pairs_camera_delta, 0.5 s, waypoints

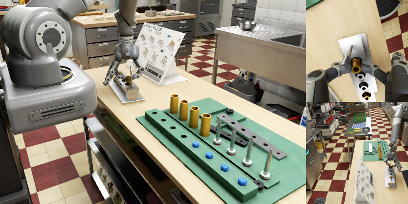R -118 -108 1236, 0 90 43, -100 3 -8, 17, tips 0 -23 158, 30 103 174, 0 17 160, -30 99 175. Base. Camera 1375, 0 -90 -44

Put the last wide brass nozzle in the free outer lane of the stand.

position x=+0 y=+18 z=+9 rotation rx=+0.1 ry=+0.1 rz=+0.0 grip=-14 thumb thumb_x=+0 thumb_y=+7 thumb_z=-3 index index_x=+0 index_y=+5 index_z=-4 middle middle_x=+0 middle_y=-11 middle_z=-5 ring ring_x=+0 ring_y=+0 ring_z=+0 | base forward=+0 left=+0 turn_left=+0.0
